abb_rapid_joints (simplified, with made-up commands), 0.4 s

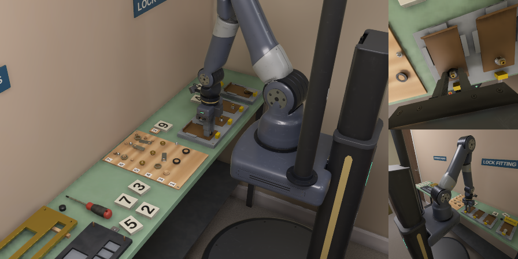R joints 10 41 124 0 16 -8, 331 -46 27, -1 0 -100, -3 -100 0, 25. Torso joints 473. Base. Camera -260 1253 1008, 37 -74 -57, -89 -46 2
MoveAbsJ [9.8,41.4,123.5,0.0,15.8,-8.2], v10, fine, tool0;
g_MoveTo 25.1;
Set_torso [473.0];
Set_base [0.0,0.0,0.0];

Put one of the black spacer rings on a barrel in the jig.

MoveAbsJ [9.7,41.8,123.4,-0.1,15.4,-8.0], v10, fine, tool0;
g_MoveTo 0.0;
